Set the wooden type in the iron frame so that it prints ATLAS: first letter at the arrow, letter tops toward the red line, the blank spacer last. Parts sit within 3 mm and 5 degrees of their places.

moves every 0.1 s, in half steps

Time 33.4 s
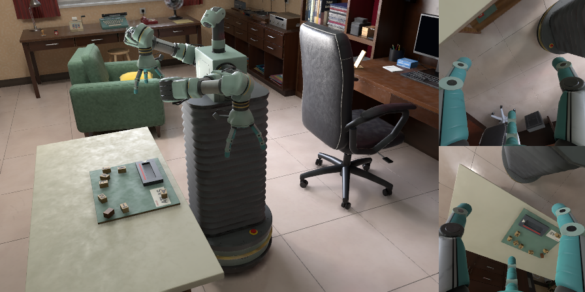C528 R413646686500600500536500407142t500418647i571541647m429541647e389603750 L514669574500600500464500593142t500582647i571459647m429459647e452621603

R502498503 L502496503
B501503503
B503509512
B505519525
B507529538
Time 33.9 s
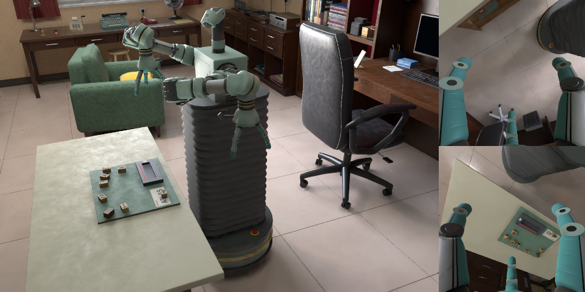C528 R415646678501600500540499408142t500418647i571541647m429541647e389603743 L521668572500600500460500592142t500582647i571459647m429459647e456621598

B509539549
B511548559
B513554567
L504500500 B513559573
B513562578
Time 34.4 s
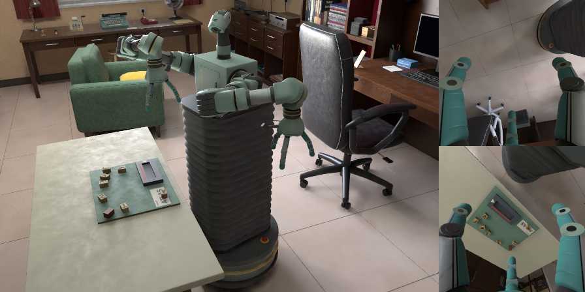C528 R433647633501600500559500419142t500418647i571541647m429541647e393603695 L560669552500600500441500580142t500582647i571459647m429459647e489621567

B513565581
B514565582
B514563580
B513559575
B512555569
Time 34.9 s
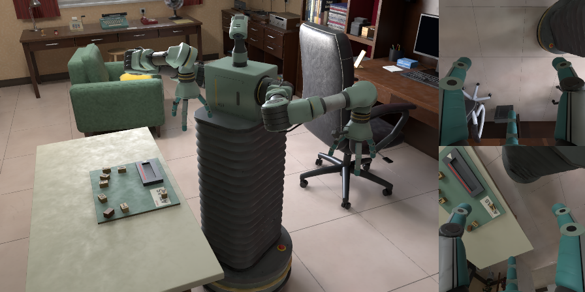C528 R470647586500600501579501439142t500418647i571541647m429541647e413603634 L614669544500600501421499561142t500582647i571459647m429459647e541621538

B511549561
B510541552
B508532541
B506522529
B503512515
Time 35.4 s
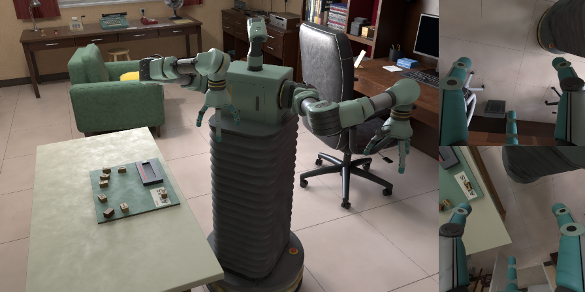C528 R493646566500600501587501451142t500418647i571541647m429541647e433603601 L642669546499600500413499549142t500582647i571459647m429459647e575621529

hold
hold
hold
hold
hold
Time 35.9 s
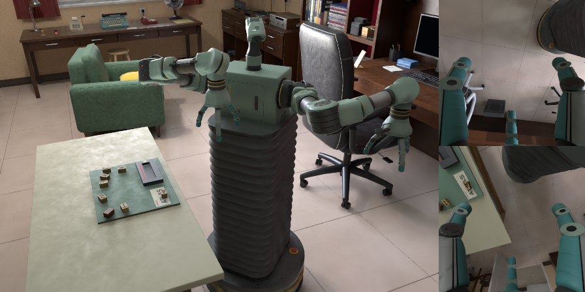C528 R493646566500600500588500452142t500418647i571541647m429541647e434603600 L643668547500600500412500548142t500582647i571459647m429459647e577621528

hold
hold
hold
hold
R493502507500498500500t500508500i493496500m507496500
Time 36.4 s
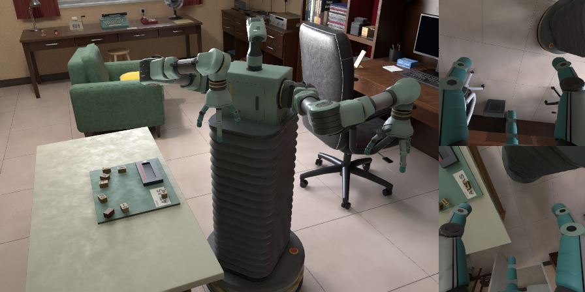C528 R494646566500600500588500452142t500418647i571541647m429541647e434603600 L643669547500600500412500548142t500582647i571459647m429459647e577621528

R485508509500496500500t500512500i490494500m510494500 L501498502
R458522519500488500500t500511500i490494500m510494500
R429538529500480500500t500509499i491495499m509495499
R395554543500472500500t500506500i491495500m509495500
R373566552500466500500t500505500i491495500m509495500
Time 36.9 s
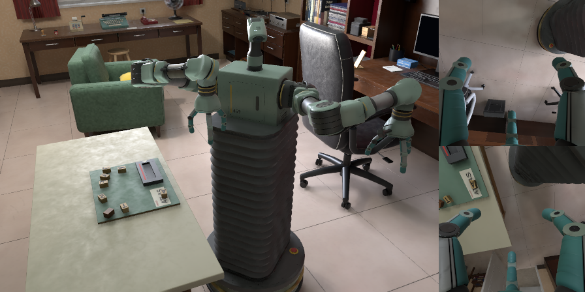C528 R482654571500600501593500463112t500434647i555532647m445532647e425607605 L643669546500600500412500548142t500582647i571459647m429459647e577621528

R360574558500462500500t500505500i490494500m510494500
R358578559500460500500t500507500i490494500m510494500
R360578558500460500500t500508500i490494500m510494500
R360576558500462500500t500508500i490494500m510494500
R358576559498462501500t500508500i490494500m510494500
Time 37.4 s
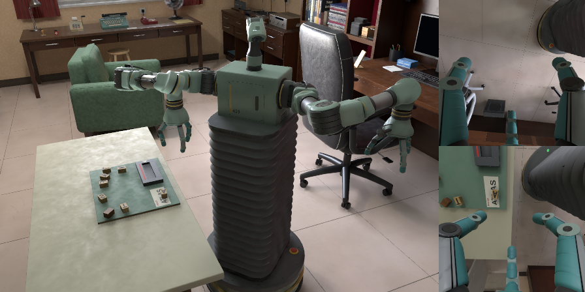C528 R452670582501600500600500490083t500445647i541523647m459523647e403618627 L643669547500600500412500548142t500582647i571459647m429459647e578621528

R355578558498460501500t500508500i490494500m510494500
R356578560499460503500t500509500i489494500m511494500
R357578557501460502500t500511500i489494500m511494500
R358576559501460502500t500512500i490494500m510494500
R357576557500460500500t500512500i495497500m505497500
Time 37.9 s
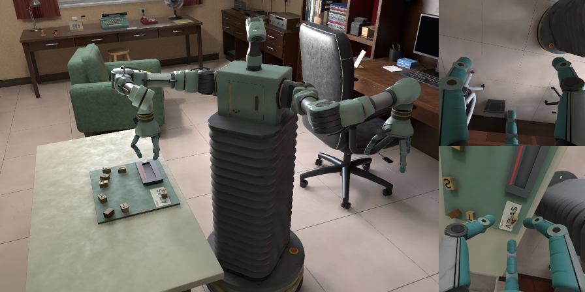C528 R421687594500600500598500519050t500460647i526515647m474515647e392627655 L643669547500600500412500548142t500582647i571459647m429459647e578621528

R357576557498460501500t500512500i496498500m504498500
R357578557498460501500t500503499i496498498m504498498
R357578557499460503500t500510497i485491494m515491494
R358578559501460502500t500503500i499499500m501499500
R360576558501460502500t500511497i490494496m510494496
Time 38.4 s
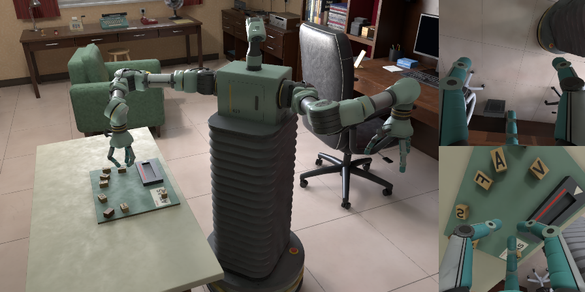C528 R394702604501600500590499544027t500472645i516509644m484509644e390635674 L643669547500600500412500548142t500582647i571459647m429459647e578621528

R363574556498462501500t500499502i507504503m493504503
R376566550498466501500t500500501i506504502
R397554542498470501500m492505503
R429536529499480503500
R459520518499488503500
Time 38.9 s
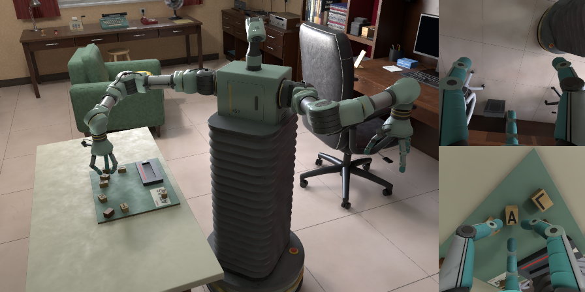C528 R369716614501600500577499563037t500473646i523513646m477513647e390640679 L643668547500600500412500548142t500582647i571459647m429459647e578621528

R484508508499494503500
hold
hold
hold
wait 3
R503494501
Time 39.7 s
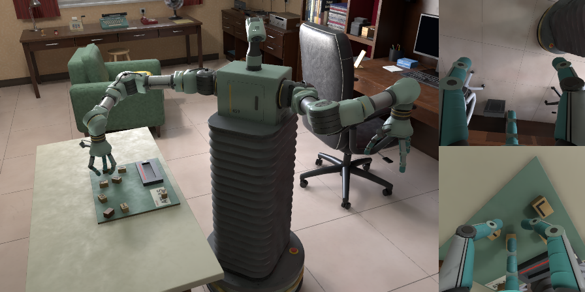C528 R367717615500600500576500565038t500473646i523513647m477513647e390640679 L643669547500600500412500548142t500582647i571459647m429459647e578621528

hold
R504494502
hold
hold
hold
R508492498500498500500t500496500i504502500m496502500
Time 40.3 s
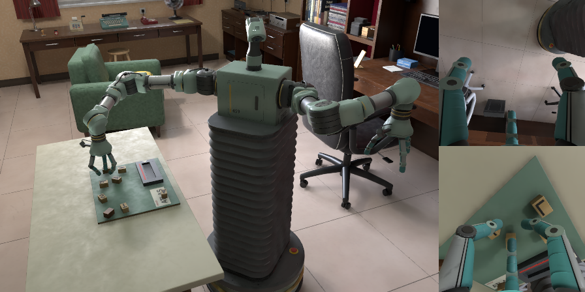C528 R367717615500600500576500565038t500473646i523513647m477513647e390640680 L643669547500600500412500548142t500582647i571459647m429459647e578621528

R519488493500496500500t500493500i506504500m494504500e498492489
R545484482500490500500i506503500e496488486
R574484468500484500500
R610488454500476500500
R634490444500470500500m499500500
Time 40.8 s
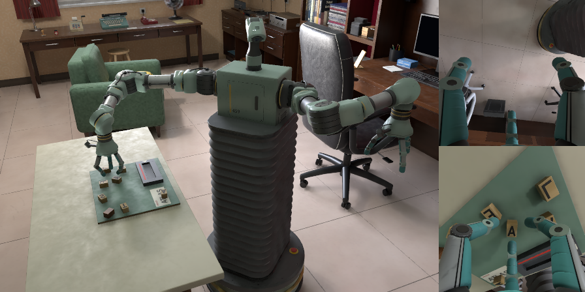C528 R378715610500600500570500571052t500466646i529517647m471517647e390638678 L643669547500600500412500548142t500582647i571459647m429459647e578621528

R651492436500466500500
R656496433500464500500
R658496432500464500500
R659498431499464498500e507498388
R658498432499464498500
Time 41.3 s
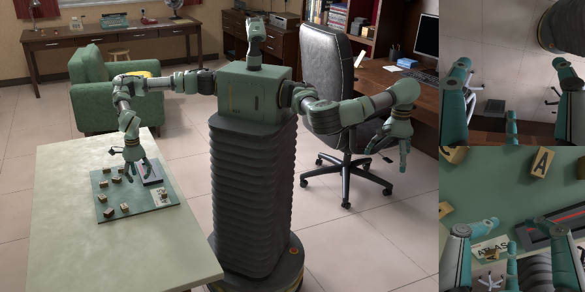C528 R410714596499600500550500587052t500466646i530517647m471517647e390638662 L643669547500600500412500548142t500582647i571459647m429459647e578621528

R652500435501466497500
R634502444502470499500
R613508454500474500500
R576508470500482500500
R546508483499490498500
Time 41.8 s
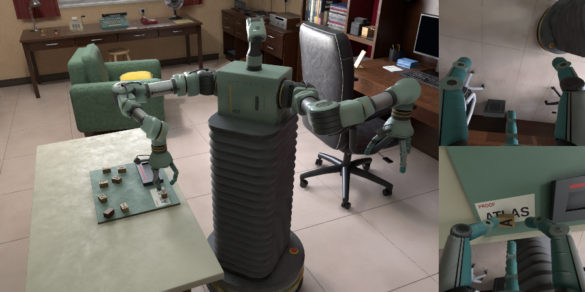C528 R435715585499600500531500595052t500466646i530517647m471517647e395639638 L643669546500600500412500548142t500582647i571459647m429459647e578621528

R518504496499496498500
R506502499
hold
hold
R499498503
hold
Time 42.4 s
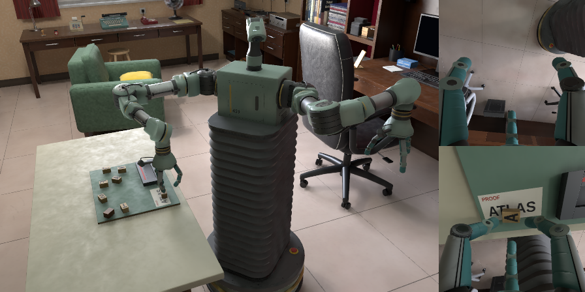C528 R439716583500600500528500596052t500466646i530517647m471517647e396640636 L643669547500600500412500548142t500582647i571459647m429459647e578621528

hold
hold
hold
R498500504
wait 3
R497508502
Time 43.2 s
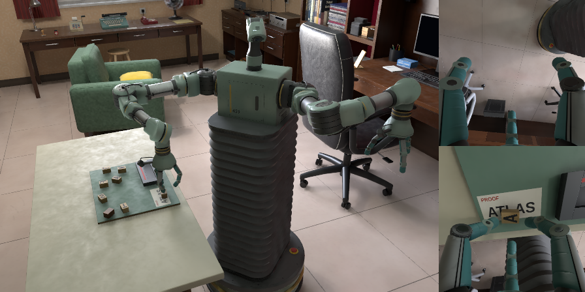C528 R439717583500600500529500596052t500466646i530517647m471517647e396640637 L643669547500600500412500548142t500582647i571459647m429459647e578621528

R496520500
R496530500
R497532499t500504500i496498500m504498500
R500524500t500512500i490494500m510494500
Rt500503499i496498499m504497499
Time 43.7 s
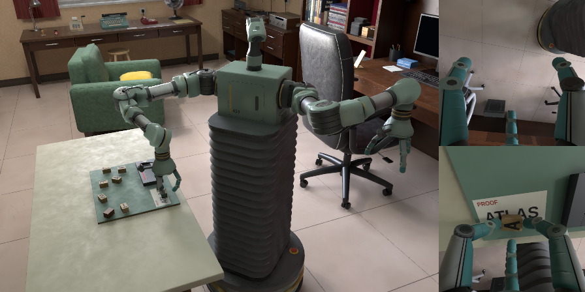C528 R438722583500600500528500596041t500472647i525515647m476514647e396644636 L643669547500600500412500548142t500582647i571459647m429459647e578621528

Rt500502500i498499500m502499500
Rt500501499i498498499m501499499
R499500503t500506499i494496498m506497498
R499498503498502501500t500509498i490493497m510494497
R496492509500506500500t500509497i489493496m510495496
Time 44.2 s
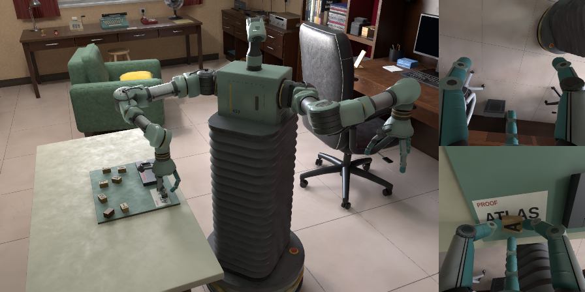C528 R438723583500600500529500596035t500473646i523515646m481511645e396644636 L643669547500600500412500548142t500582647i571459647m429459647e578621528

R493482519500512500500m506497498
R478466541500530500500i492491497
R465456569500550500500i494490497
R445452602500574500500i494489497
R432454626500592500500
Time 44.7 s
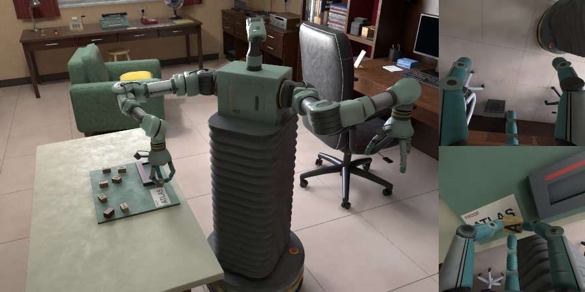C528 R431716595500600500557500582030t500474646i522516647m487508643e393642648 L643669546500600500412500548142t500582647i571459647m429459647e578621528

R423466643500606500500
R422480649500610500500
R422492649500612500500
R424498645500608500500t500507498i494489496
R433502628502596499500
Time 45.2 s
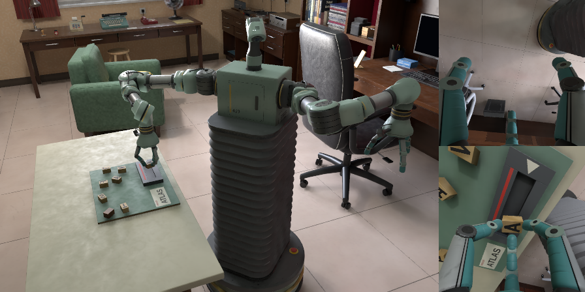C528 R415712625500600499599500517030t500474646i522515647m487508643e391641687 L643669547500600500412500548142t500582647i571459647m429459647e578621528

R445506606502578499500
R464508571502552499500
R478506541500532500500
R491504520
hold
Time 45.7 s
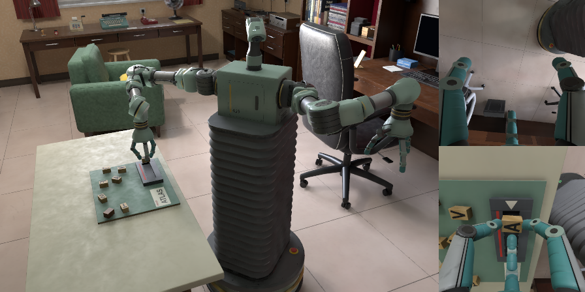C528 R409714637500600500599499485030t500473646i522515646m487508643e397640705 L643669547500600500412500548142t500582647i571459647m429459647e577621528

hold
hold
Ri494489496
hold
hold
hold
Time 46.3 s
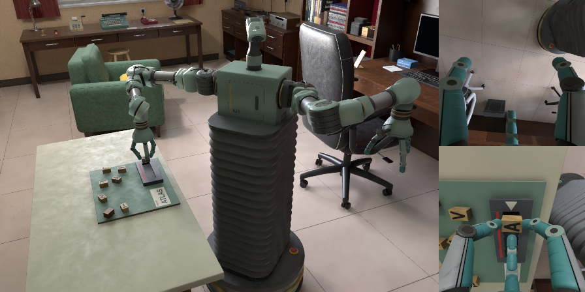C528 R409714637500600500599500485030t500473647i523514647m487508643e397640705 L643669547500600500412500548142t500582647i571459647m429459647e577621528

hold
R502496499
hold
hold
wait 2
R500502500503498493500
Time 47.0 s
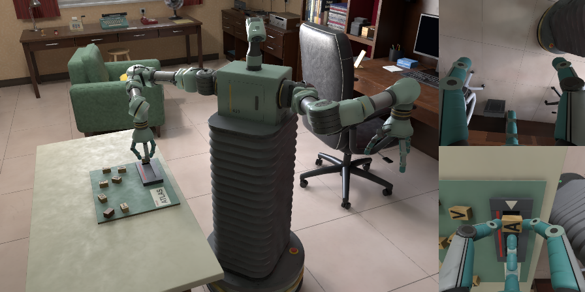C528 R409714637500600500599500485030t500473647i523514647m487508643e397640705 L643669547500600500412500548142t500582647i571459647m429459647e577621528

R499506498504498488500
R496510498507496484500
R496512498506496482500
R498512501
R501510502503498493500
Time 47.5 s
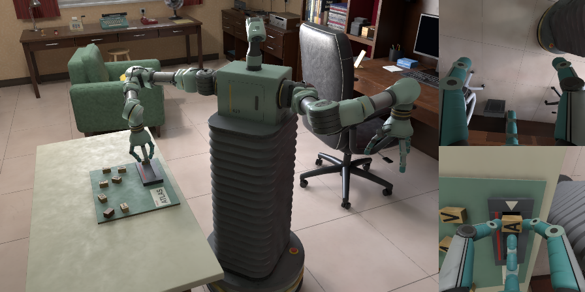C528 R408717636511599504599490487030t500473647i523514647m487508643e396641703 L643669547500600500412500548142t500582647i571459647m429459647e577621528

R501508502
R498508501
R496506500i495489496
R496504500
R498504501499500505500
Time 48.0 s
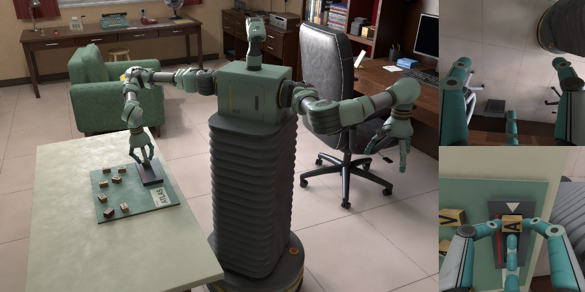C528 R408718636511599504599490487031t500473646i524514646m487508643e395641702 L643669547500600500412500548142t500582647i571459647m429459647e577621528

R502506503495500510500t499509497i493490496
R506508506493500516500
R507510507493500519500
R508506505493500516500
hold
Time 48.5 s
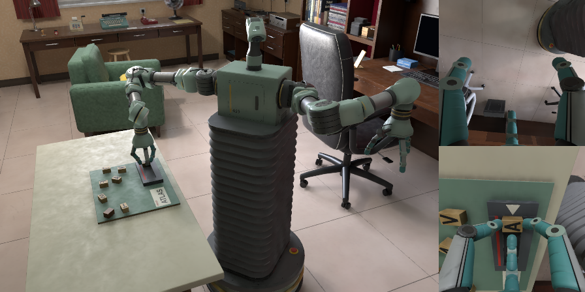C528 R408720637500600500599500488030t500474646i524514646m487508643e396641703 L643669547500600500412500548142t500582647i571459647m429459647e577621528

hold
hold
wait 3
R502498503t499507498i494491497m499501501
Rt500504499i496494499m496502502
Rt500503499i497495499m495503502
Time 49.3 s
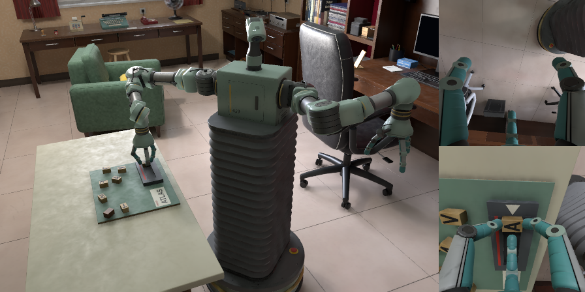C528 R408720637500600500599500487032t500473647i524514647m486509644e396641704 L643669547500600500412500548142t500582647i571459647m429459647e577621528

Rt500504499
hold
Rt500505498
hold
Rt500503499i498497499
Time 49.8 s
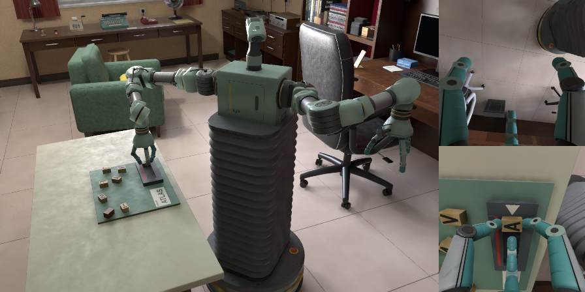C528 R408720637500600500599500487035t500473647i524514647m482511645e396641704 L643669547500600500412500548142t500582647i571459647m429459647e577621528

R502498503t500500501i500499500
Rt500498500i501501500m499501500
Rt500497500i503501500m498501500
Rt500496499i504502500m496502500
Rt500493500i506503500m491505501
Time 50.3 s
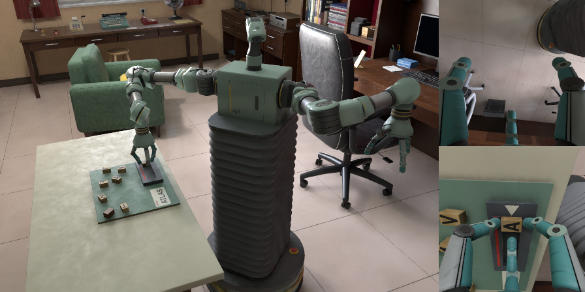C528 R408720638500600500599500487040t500469647i526515647m480512645e396641704 L643669547500600500412500548142t500582647i571459647m429459647e577621528

R501494502m490505501
R501488502t500497500m492505501
R501480497500498500500t500501500i500500499m496502501
R500470493500494500500i499499500
R499468475500484500500i499499500
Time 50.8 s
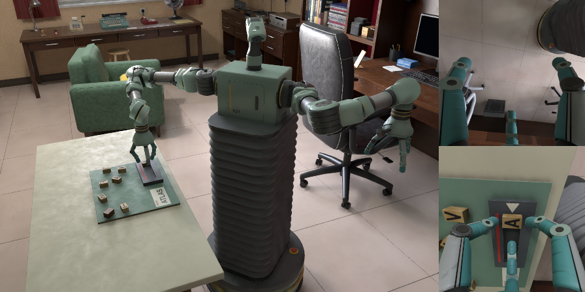C528 R408717637500600500599500489053t500466647i530517647m470517646e396641704 L643669547500600500412500548142t500582647i571459647m429459647e577621528

R497470445500466500500
R494480410500444500500e468498405
R493488373500420500500
R491494351500404500500
R490496338500396500500
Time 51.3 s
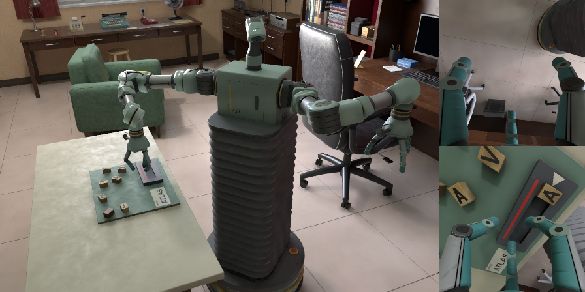C528 R407714614500600500593500537052t500466647i530517647m470517647e391641685 L643669547500600500412500548142t500582647i571459647m429459647e577621528

R489496333500392500500
R491496332498390501500
R492496334498390501500
R492498334498392501500
R491500344498400501500
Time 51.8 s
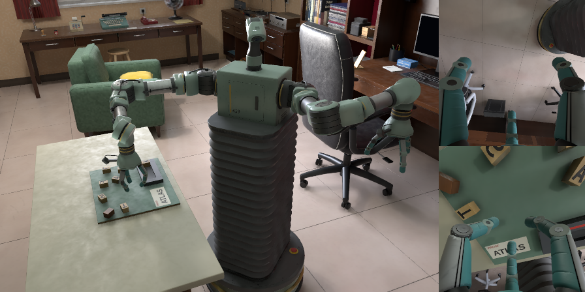C528 R404714579501600501539499592052t500466647i530517647m470517647e392639650 L643669547500600500412500548142t500582647i571459647m429459647e578621528

R492504364498412501500
R494508398498432501500
R496508437498456501500
R497508469498476501500
hold
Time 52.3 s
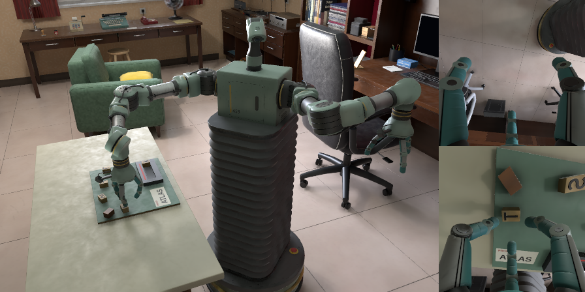C528 R404716561500600501502499600052t500466647i530517647m470517647e399640630 L643669546500600500412500548142t500582647i571459647m429459647e578621528

hold
hold
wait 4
R499498503
R498498504
hold
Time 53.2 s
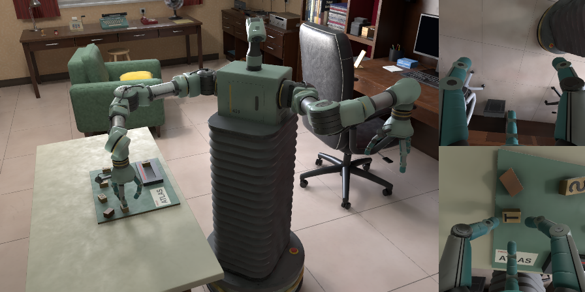C528 R403717561500600500500500600052t500466647i530517647m470517647e399640629 L643669547500600500412500548142t500582647i571459647m429459647e578621528

hold
hold
R498508501
R497518499
R496528498
R497530499t500505500i496498500m504498500
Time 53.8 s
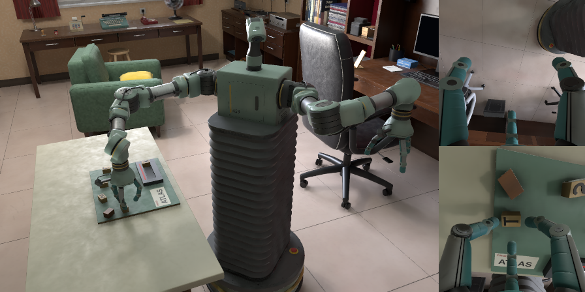C528 R402720560500600500500500600052t500466647i530517647m471517647e400641629 L643669547500600500412500548142t500582647i571459647m429459647e578621528

R498522501t500512500i489494500m510494500
R499512503t500502499i498499499m502499499
Rt500505498i493496498m507496498
Rt500507497i491493496m508495497
hold
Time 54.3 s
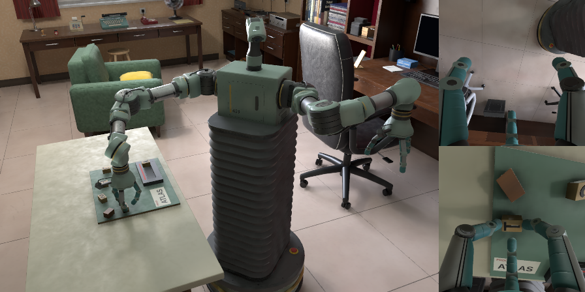C528 R402722560500600500500500600035t500473646i523515646m481511645e400643628 L643669547500600500412500548142t500582647i571459647m429459647e578621528

Rt500508498m506497498
R501492509500504500500i493492497
R502482518500510500500
R506468544500528500500i494491497
R510458569498548501500
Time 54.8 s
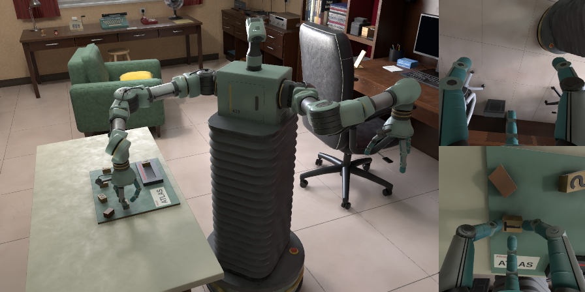C528 R403720563500600500506500600032t500474646i522515646m485509643e399642631 L643669546500600500412500548142t500582647i571459647m429459647e578621528

R514454607499572498500
R516456633499590498500
R517464651499604498500e463484635
R520476659500612500500i494490497e475494639
R521488661502614499500
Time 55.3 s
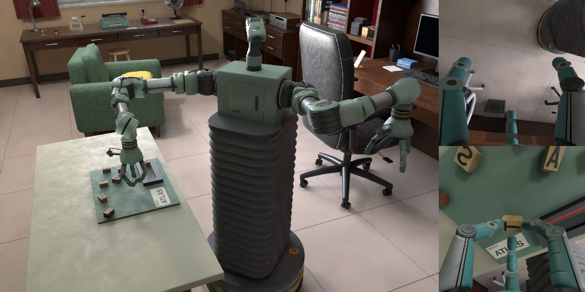C528 R406712592499600499570501572032t500473646i522515646m485509643e391638657 L643669547500600500412500548142t500582647i571459647m429459647e578621528

R521494661502614499500
R522498658501612497500
R520500652501608497500
R518504632502594499500
R515506608502576499500
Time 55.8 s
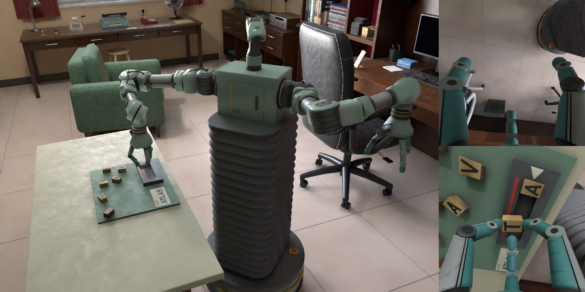C528 R410713623500600499600500503032t500473646i523515646m485509643e392641688 L643668547500600500412500548142t500582647i571459647m429459647e578621528

R511508571502552499500
R506506541500532500500i494490497
R503504520
hold
R502498503502500499500
